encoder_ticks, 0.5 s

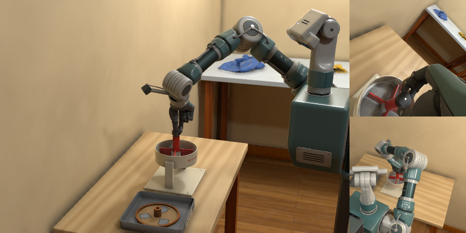R joints 130 -8 -122 83 117 -96 146, 492 75 187, 0 1 -100, 28 -96 -1, 21, tips 15 29 124, 24 66 125, 5 64 124, -10 43 56, -22 42 51. Torso joints 572. Base. Camera -151 1510 826, 39 -85 -35, -91 -41 0
3528,1959,657,2997,3381,957,3706,21,15,29,124,24,66,125,5,64,124,-10,43,56,-22,42,51,572,0,0,2048

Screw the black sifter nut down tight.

3390,1973,768,2863,3379,765,3941,22,15,27,124,24,67,125,5,65,124,-10,43,56,-21,41,52,572,0,0,2048
